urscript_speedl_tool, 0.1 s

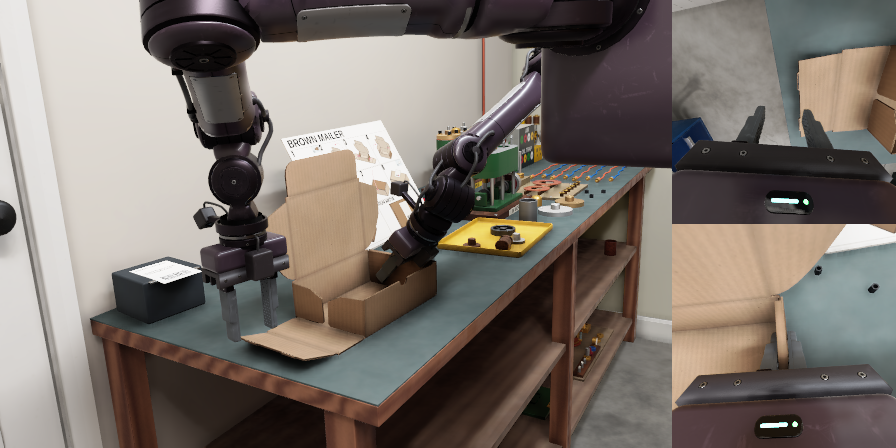R 72 372 1098, -51 75 43, 64 0 77, 9. L -137 333 794, 0 100 0, 76 0 65, 50. Base. Camera 397, -1 24 97, 100 6 0

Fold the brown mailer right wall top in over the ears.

speedl(in_tool([-0.015, -0.003, 0.017, 0.00, 0.00, 0.00]), a=5) # right
rq_move(240) # right
speedl(in_tool([0.008, -0.050, 0.113, 0.02, 0.08, -0.36]), a=5) # left
rq_move(140) # left
set_base([0.000, 0.000, 0.00])
